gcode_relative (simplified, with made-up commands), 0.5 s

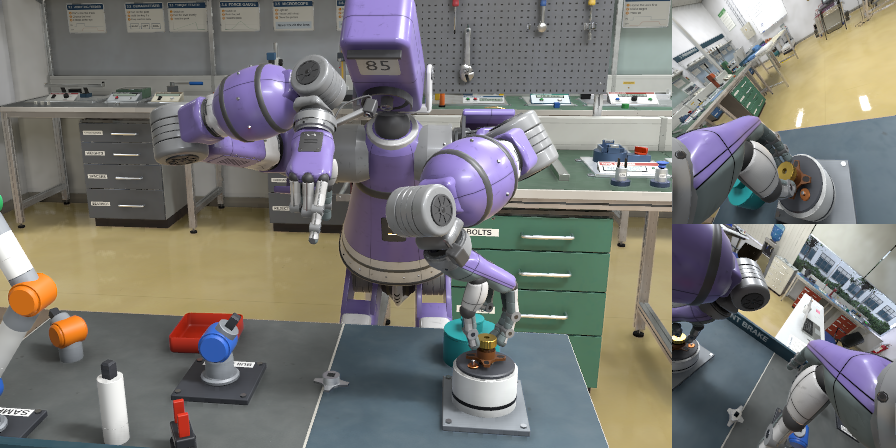R 530 -80 251, 0 0 -100, 100 0 0, 72, tips 15 -12 123, 15 105 124, 6 44 75, -10 40 66. L 592 167 110, 0 1 -100, 56 -83 0, 23, tips 13 -26 125, 24 -64 125, 6 -64 125, -10 -43 56. Base. Camera 1545 91 558, -95 -14 -29, -14 99 -1

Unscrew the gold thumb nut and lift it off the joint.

T1 G91 G1 X0.0 Y0.0 Z0.0 A0.0 B0.0 C0.0 S71.9
T2 G91 G1 X0.5 Y-0.7 Z1.2 A-0.1 B0.2 C3.7 S35.6
T2 M100 (thumb) 1.4 7.7 0.2
T2 M100 (index) -0.6 -7.9 -0.1
T2 M100 (middle) 0.0 -7.8 0.3
T2 M100 (ring) 0.0 0.5 4.6
